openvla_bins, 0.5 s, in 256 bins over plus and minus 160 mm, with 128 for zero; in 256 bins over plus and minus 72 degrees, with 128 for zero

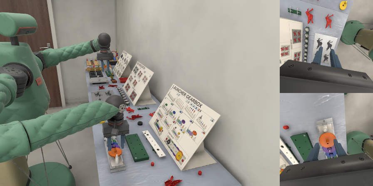R -109 245 817, -3 93 37, -95 9 -30, 47. L -245 -167 1273, -3 93 37, -95 8 -29, 25. Base. Camera 613, 3 -93 -37

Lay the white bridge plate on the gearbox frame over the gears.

197 109 172 128 126 127 109 129 128 128 128 128 128 58 128 128 128
